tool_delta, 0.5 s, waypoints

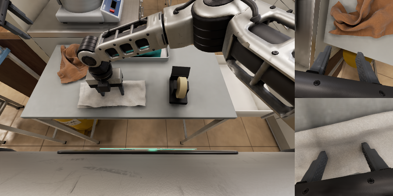R -143 436 258, 0 100 0, 100 0 5, 70. L -430 269 423, 7 95 31, 0 31 -95, 50. Base. Head 0 62. Camera 1251, 0 88 47, 100 0 0

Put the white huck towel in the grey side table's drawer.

R499500503500500500478 L500500500 E501499
